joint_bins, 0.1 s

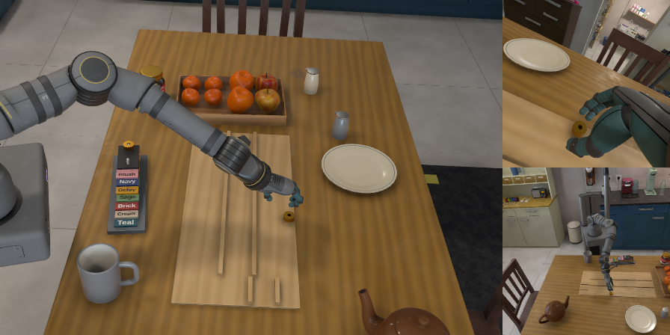R joints -30 78 -55 72 -73 -33 150, 680 8 63, 14 32 -94, 91 -42 -1, 38, tips 12 14 104, 20 65 105, 6 65 105. Torso joints 562. Base. Camera 292 -963 1027, 23 73 -64, 96 -26 5

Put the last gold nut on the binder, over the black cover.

129 129 128 125 126 131 133 121 128 128 128 128 128 128 128 128 128 128 128 128 128
